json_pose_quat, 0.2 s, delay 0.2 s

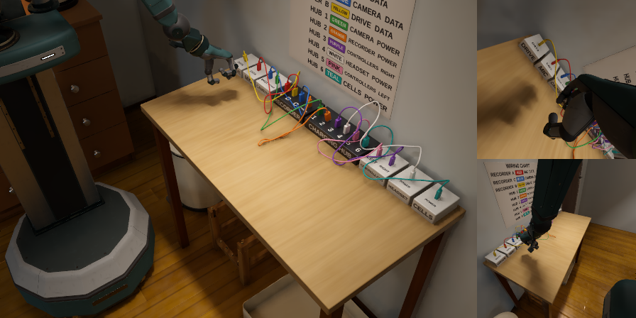R 301 551 82, 27 -2 -96, 5 100 -1, 13, tips 17 27 106, 18 67 108, 6 43 74. Base. Camera 1359 -62 897, -62 38 -68, 56 83 -5
{"arm": {"position": [0.301, 0.551, 0.082], "rotation": [0.137, 0.026, 0.990, -0.008], "gripper": 0.013, "thumb": [0.017, 0.027, 0.106], "index": [0.018, 0.067, 0.108], "middle": [0.006, 0.043, 0.074]}, "base": [0.000, 0.000, 0.000]}

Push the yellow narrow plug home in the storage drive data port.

{"arm": {"position": [0.298, 0.551, 0.083], "rotation": [0.139, 0.026, 0.990, -0.008], "gripper": 0.014, "thumb": [0.017, 0.026, 0.106], "index": [0.018, 0.067, 0.107], "middle": [0.006, 0.043, 0.075]}, "base": [-0.081, 0.000, 0.000]}
